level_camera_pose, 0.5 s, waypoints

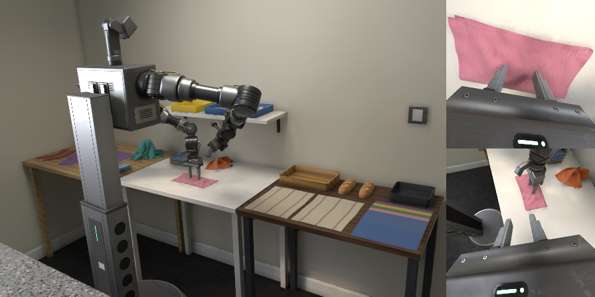R -91 597 1944, -45 70 56, 65 -17 74, 36. L -212 820 2198, 0 100 0, -81 0 59, 53. Base. Camera 1645, -2 29 96, 100 6 0
R477649736455570556565483574036 L447705799500600500419500559053 B500500500

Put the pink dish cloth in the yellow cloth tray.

L447708799
